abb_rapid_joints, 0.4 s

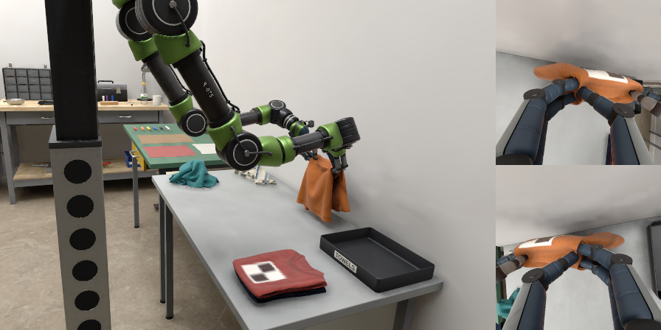R joints 0 24 78 64 -75 84, 712 -75 1026, 44 36 -82, 0 -91 -41, 0, tips 0 -8 143, 12 7 145, -12 8 145. L joints -1 25 77 64 -75 84, 713 67 1026, 44 -37 -82, -1 -91 41, 0, tips 0 8 143, 12 -8 145, -12 -8 145. Torso joints 733. Base. Camera -108 -1109 1372, 40 87 -27, 91 -41 5
T_ROB_R: MoveAbsJ [0.1,24.3,77.7,63.6,-75.4,84.0], vmax, fine, tool0;
T_ROB_R: g_MoveTo 0.0;
T_ROB_R: Set_thumb [0.0,-7.8,142.6];
T_ROB_R: Set_index [11.5,6.8,144.5];
T_ROB_R: Set_middle [-11.5,7.8,145.2];
T_ROB_L: MoveAbsJ [-0.7,24.5,77.1,63.8,-74.9,83.7], vmax, fine, tool0;
T_ROB_L: g_MoveTo 0.0;
T_ROB_L: Set_thumb [0.0,7.6,142.8];
T_ROB_L: Set_index [11.5,-8.4,145.1];
T_ROB_L: Set_middle [-11.5,-8.1,144.8];
Set_torso [733.1];
Set_base [0.0,0.0,0.0];

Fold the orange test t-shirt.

T_ROB_R: MoveAbsJ [0.0,21.2,76.5,64.8,-72.7,79.5], vmax, fine, tool0;
T_ROB_R: g_MoveTo 0.1;
T_ROB_R: Set_thumb [0.0,-0.9,139.6];
T_ROB_R: Set_index [11.5,2.1,142.6];
T_ROB_R: Set_middle [-11.5,1.9,142.9];
T_ROB_L: MoveAbsJ [-0.8,21.7,76.1,64.7,-72.7,79.8], vmax, fine, tool0;
T_ROB_L: g_MoveTo 0.1;
T_ROB_L: Set_thumb [0.0,0.5,139.6];
T_ROB_L: Set_index [11.5,-3.3,142.7];
T_ROB_L: Set_middle [-11.5,-3.5,142.7];
Set_base [-0.1,-0.1,0.0];
